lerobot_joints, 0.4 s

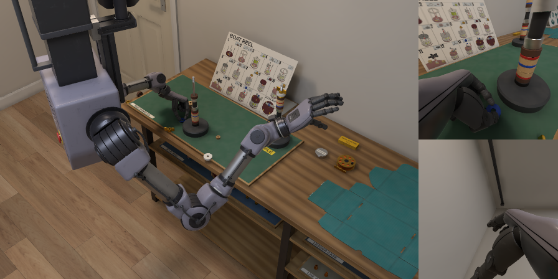R joints 26 14 111 138 30 -136, 685 -318 495, 92 -36 -18, 16 -9 98, 96, tips 15 -12 123, 26 105 124, 5 106 125, -16 106 122, -40 102 103. L joints 7 35 76 70 -57 -10, 487 424 25, -6 -49 -87, -100 2 6, 7, tips 17 -28 124, 21 -55 125, 5 -44 67, -11 -41 60, -27 -37 55. Torso joints 491. Base. Camera -134 -1170 1369, 32 68 -66, 90 -44 -1
{"right_j1.pos": 25.8, "right_j2.pos": 14.3, "right_j3.pos": 110.5, "right_j4.pos": 137.9, "right_j5.pos": 30.2, "right_j6.pos": -135.7, "right_grip.pos": 100, "right_thumb_x.pos": 15.0, "right_thumb_y.pos": -12.1, "right_thumb_z.pos": 123.1, "right_index_x.pos": 25.9, "right_index_y.pos": 105.5, "right_index_z.pos": 124.4, "right_middle_x.pos": 5.0, "right_middle_y.pos": 106.4, "right_middle_z.pos": 125.3, "right_ring_x.pos": -16.1, "right_ring_y.pos": 106.2, "right_ring_z.pos": 121.7, "right_little_x.pos": -39.7, "right_little_y.pos": 102.0, "right_little_z.pos": 103.2, "left_j1.pos": 6.8, "left_j2.pos": 35.5, "left_j3.pos": 76.0, "left_j4.pos": 69.9, "left_j5.pos": -56.8, "left_j6.pos": -10.1, "left_grip.pos": 7, "left_thumb_x.pos": 16.8, "left_thumb_y.pos": -27.5, "left_thumb_z.pos": 124.0, "left_index_x.pos": 21.1, "left_index_y.pos": -55.0, "left_index_z.pos": 124.6, "left_middle_x.pos": 5.0, "left_middle_y.pos": -43.5, "left_middle_z.pos": 67.4, "left_ring_x.pos": -11.5, "left_ring_y.pos": -40.8, "left_ring_z.pos": 59.9, "left_little_x.pos": -27.1, "left_little_y.pos": -37.5, "left_little_z.pos": 54.5, "t1.pos": 490.8, "forward.pos": 0.0, "left.pos": 0.0, "turn_left.pos": 0.0}

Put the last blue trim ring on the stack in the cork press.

{"right_j1.pos": 25.8, "right_j2.pos": 14.3, "right_j3.pos": 110.5, "right_j4.pos": 137.9, "right_j5.pos": 30.2, "right_j6.pos": -135.7, "right_grip.pos": 100, "right_thumb_x.pos": 15.0, "right_thumb_y.pos": -12.0, "right_thumb_z.pos": 123.1, "right_index_x.pos": 25.9, "right_index_y.pos": 105.4, "right_index_z.pos": 124.4, "right_middle_x.pos": 5.0, "right_middle_y.pos": 106.3, "right_middle_z.pos": 125.3, "right_ring_x.pos": -16.1, "right_ring_y.pos": 106.2, "right_ring_z.pos": 121.8, "right_little_x.pos": -39.7, "right_little_y.pos": 102.0, "right_little_z.pos": 103.2, "left_j1.pos": 4.1, "left_j2.pos": 39.3, "left_j3.pos": 84.1, "left_j4.pos": 70.2, "left_j5.pos": -57.8, "left_j6.pos": -3.2, "left_grip.pos": 0, "left_thumb_x.pos": 16.0, "left_thumb_y.pos": -36.4, "left_thumb_z.pos": 121.8, "left_index_x.pos": 20.6, "left_index_y.pos": -48.0, "left_index_z.pos": 121.9, "left_middle_x.pos": 5.0, "left_middle_y.pos": -44.1, "left_middle_z.pos": 63.4, "left_ring_x.pos": -11.5, "left_ring_y.pos": -42.2, "left_ring_z.pos": 56.2, "left_little_x.pos": -27.1, "left_little_y.pos": -38.6, "left_little_z.pos": 52.3, "t1.pos": 490.8, "forward.pos": 0.0, "left.pos": -0.2, "turn_left.pos": 0.0}
